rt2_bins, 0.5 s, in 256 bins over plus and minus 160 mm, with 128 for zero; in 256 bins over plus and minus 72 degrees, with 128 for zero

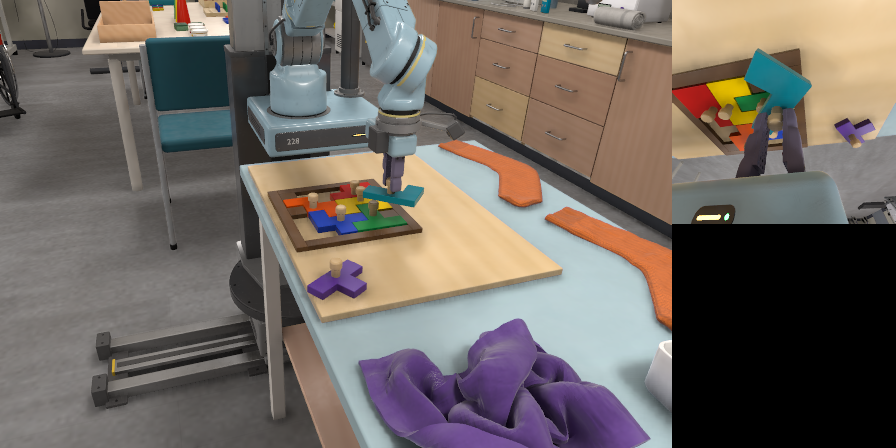R 670 -3 98, 0 0 -100, 100 4 0, 16. Camera 1371 -343 437, -83 29 -47, 32 95 1

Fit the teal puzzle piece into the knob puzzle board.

0 112 47 128 128 128 67 255
